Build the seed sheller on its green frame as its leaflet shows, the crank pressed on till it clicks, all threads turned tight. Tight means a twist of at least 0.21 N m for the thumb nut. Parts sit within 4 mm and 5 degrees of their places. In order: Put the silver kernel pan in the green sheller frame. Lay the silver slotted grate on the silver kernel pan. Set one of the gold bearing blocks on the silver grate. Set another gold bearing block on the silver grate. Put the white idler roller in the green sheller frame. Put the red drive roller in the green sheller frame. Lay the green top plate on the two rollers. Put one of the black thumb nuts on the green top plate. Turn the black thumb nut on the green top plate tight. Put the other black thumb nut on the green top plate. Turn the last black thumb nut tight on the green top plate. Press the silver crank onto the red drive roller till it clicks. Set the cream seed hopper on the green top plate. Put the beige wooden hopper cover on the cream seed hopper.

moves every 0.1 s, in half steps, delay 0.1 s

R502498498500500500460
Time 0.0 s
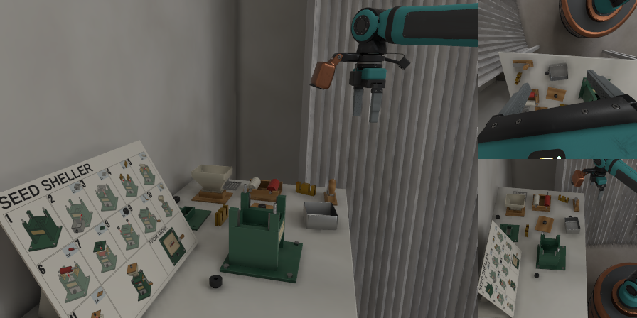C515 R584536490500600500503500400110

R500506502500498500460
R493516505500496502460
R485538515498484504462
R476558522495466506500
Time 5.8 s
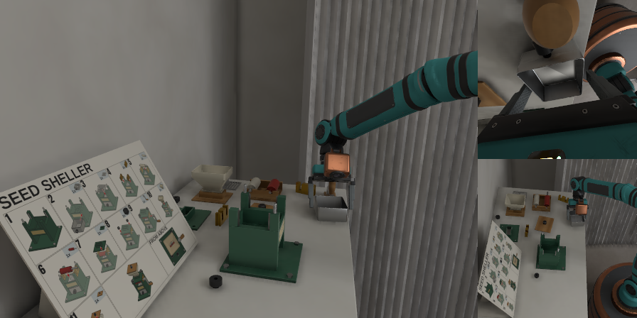C515 R571607504495591458599500488107

R500498498500500500460
R500498498502500500490
R500498498502500500490
R502498498502500500490
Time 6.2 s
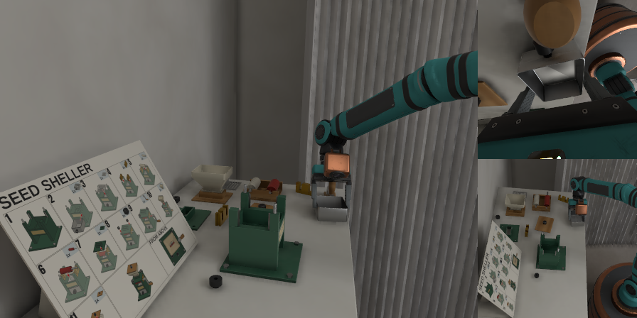C515 R570607504495591458599500488087

R502498498500500500500
hold
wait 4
R502482498
R503464490502504500500
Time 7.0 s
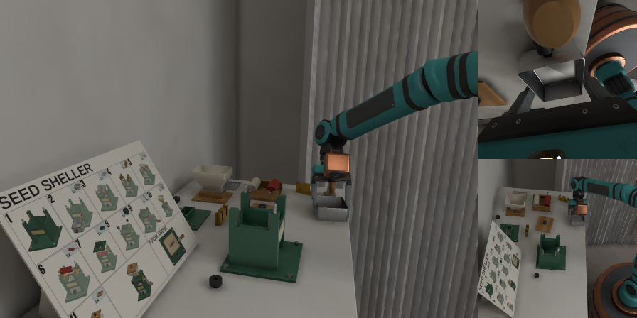C515 R570607504495590458599500488087

R504448458502518500500
R508442418500536500500
R509450384500556502500
R508462370500570502500
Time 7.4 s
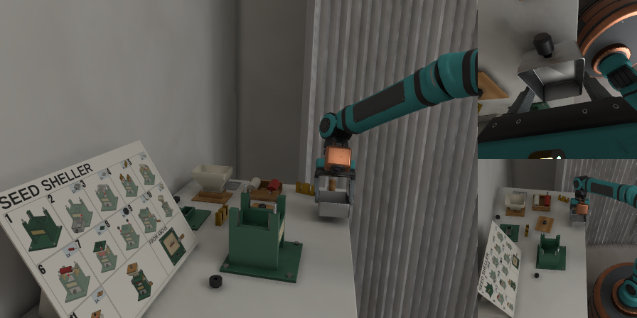C515 R571600497491591459597500477087

R506476366500580502500
R505484364498584502500
R499488363498586502500
R489488364500586502500
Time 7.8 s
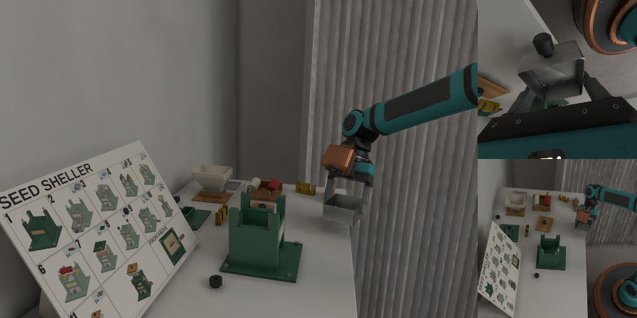C515 R571596475474591467578500437087

R474488369500586502500
R457486375500586502500
R440486394500580502500
R428486411500576502500
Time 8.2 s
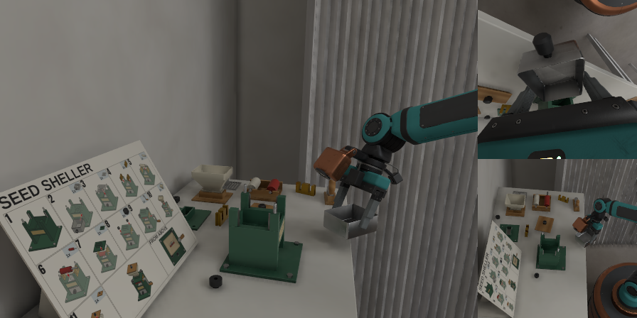C515 R567595455462591483539500408087

R418490428500570504500
R411492439500568504500
R405502447502564504500
R398518454502558502500
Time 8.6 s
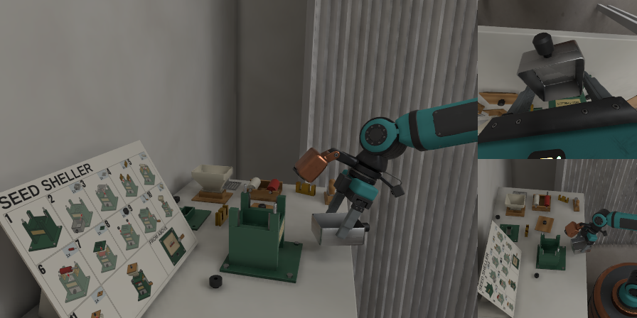C515 R554594443458591500500500400087

R405534461500546502500
R428542475500528502500
R455536488
R478522496500504502500
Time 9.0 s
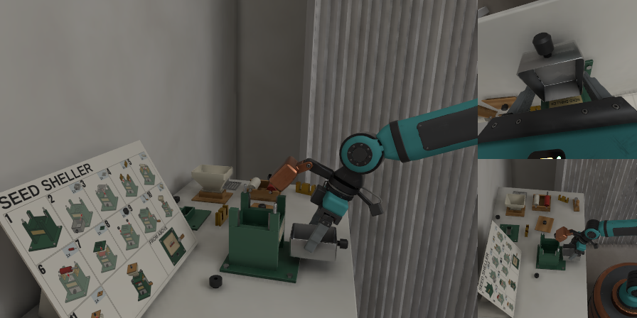C515 R539599437459591511475500403087

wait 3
R502496500
hold
hold
R502496502
hold
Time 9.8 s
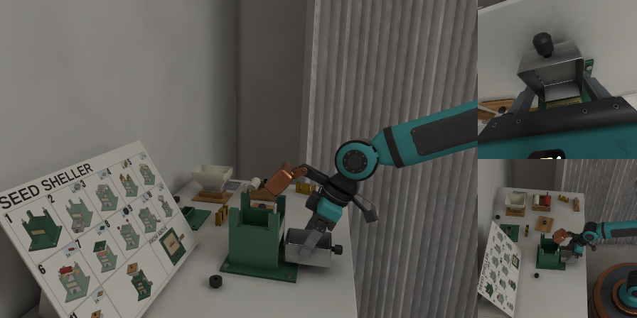C515 R537601437459590511474500403087

hold
hold
R498502500
R494508501
R490512501
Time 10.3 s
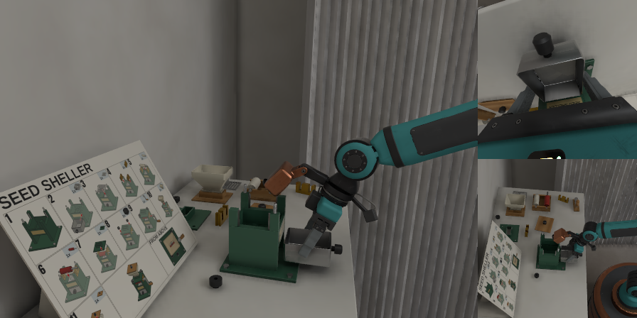C515 R537601437459590511474500403087

R486514503
R480510504
R475506506
R473502508
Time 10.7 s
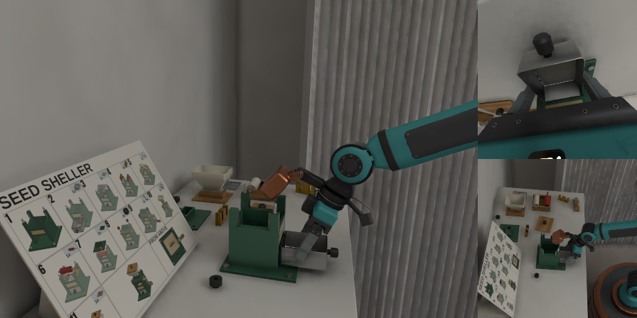C515 R535604438459590511474500403087

R475500508
R479502506
R484502504
hold
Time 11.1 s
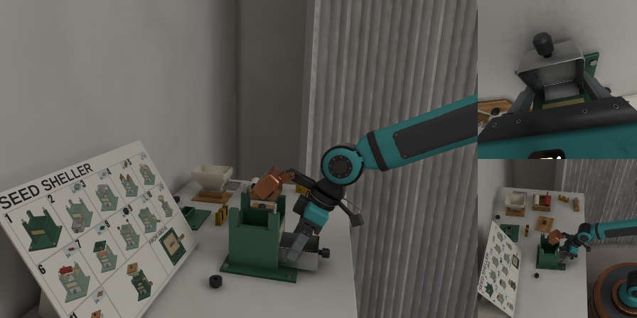C515 R530605439459590511474500403087

hold
hold
hold
R500498500500502500513
hold
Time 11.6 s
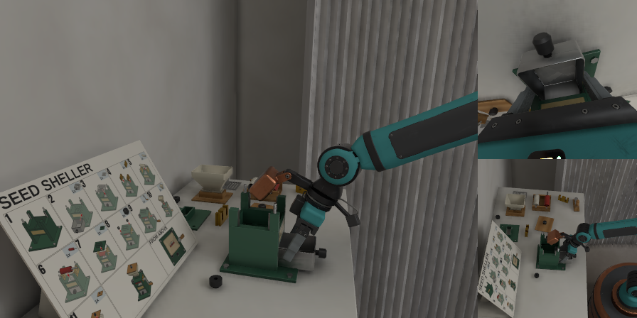C515 R529605439459590511474500403087

hold
R502498498500500500500
R504492498
R506482499
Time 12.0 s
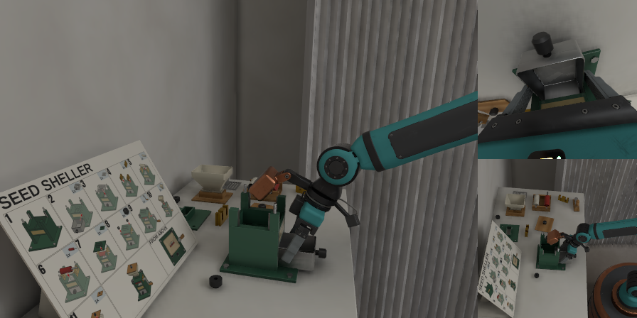C515 R529605439459590511474500404100

R510464499
R514444497502500502500
R533432491501500506460
R560426483503498514460
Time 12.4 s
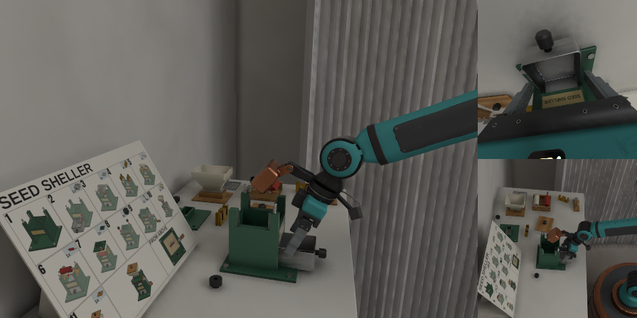C515 R530599439458590512474500404100

R584436478504498518460
R599452475506500521470
R589478476504500516500
R564500484
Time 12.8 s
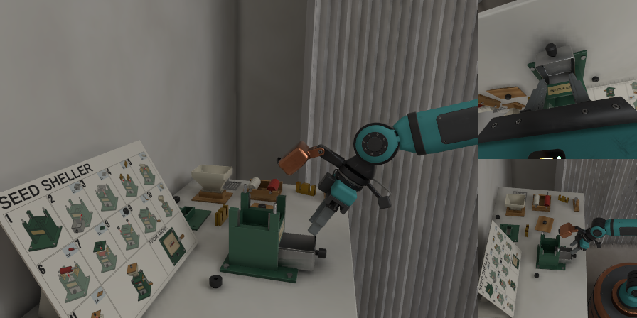C515 R543590436450585513474500403044

R535512491502500504500
hold
hold
R502500500
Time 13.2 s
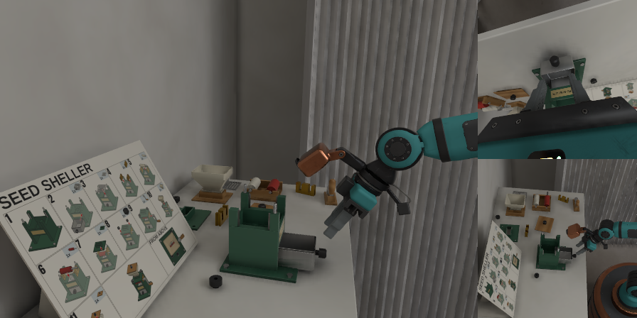C515 R549591434447584514474500403044

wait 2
R500512502
R496526502
R494548503
R489560505
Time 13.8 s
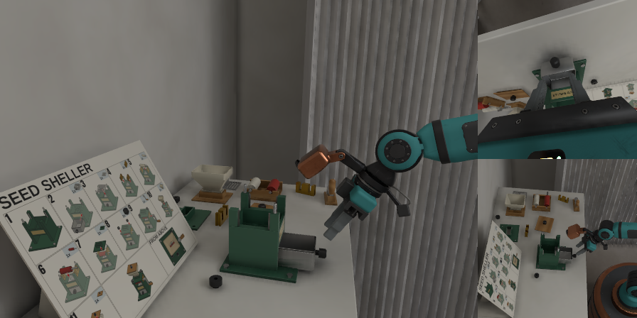C515 R549593434447584514474500403044

R489564505
R489562505
R492548503
R494536501
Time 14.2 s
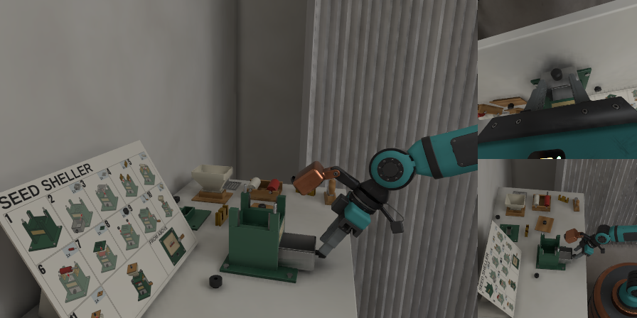C515 R547603435447584514474500403044

R496520502500498500500
R500508500
hold
R502498500500500500460
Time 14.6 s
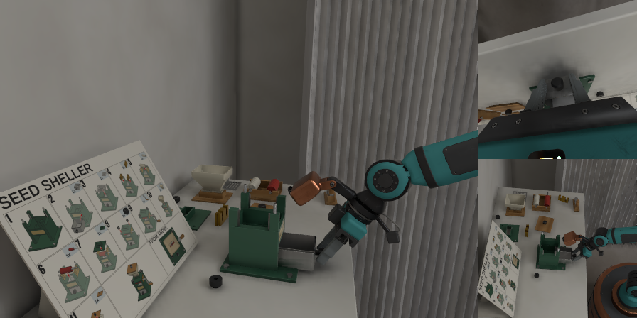C515 R546608435447584514475500403044

R502498500500500500460
R500498500500500500460
hold
hold
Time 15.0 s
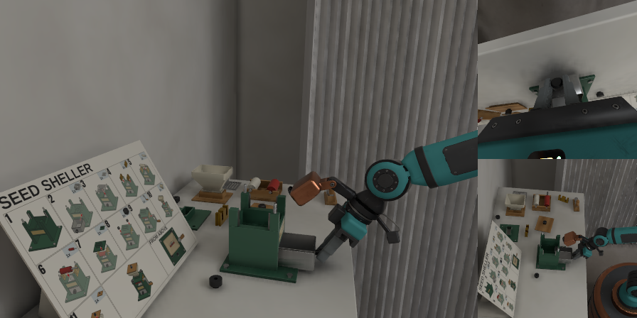C515 R546607435447584514475500403021

hold
R494496501500502500500
R482496502
R465496507
R451496511
R438496516
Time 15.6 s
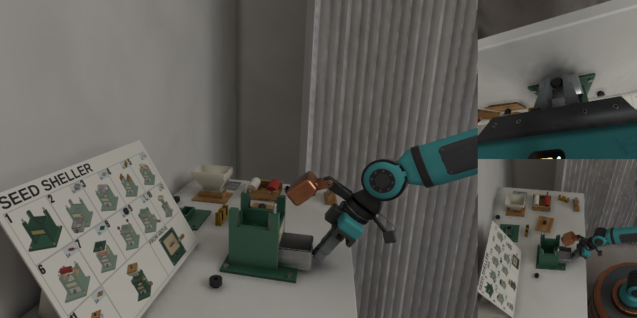C515 R544607435448584514474500403021

R432498518
R436498516
R446498515
R461498510
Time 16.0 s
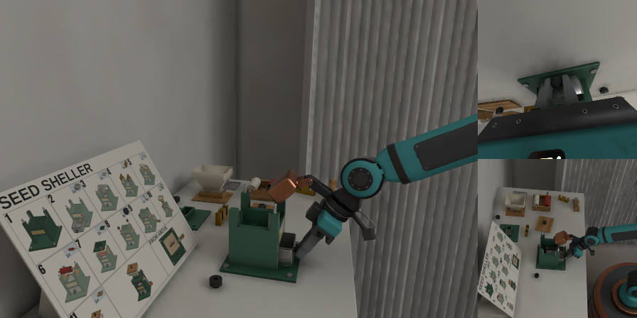C515 R533607438448584514474500403021

R471498507
R484498504
hold
hold
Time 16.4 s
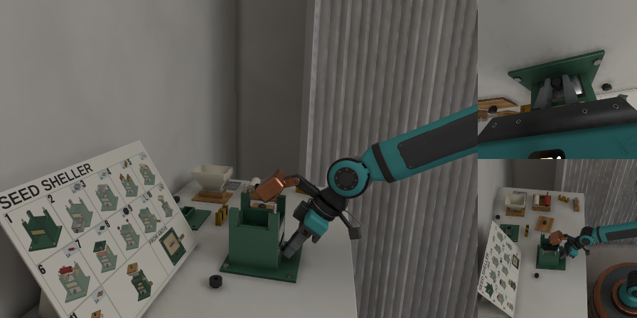C515 R528607440448584514474500403021

hold
R502498500500500500515
hold
hold
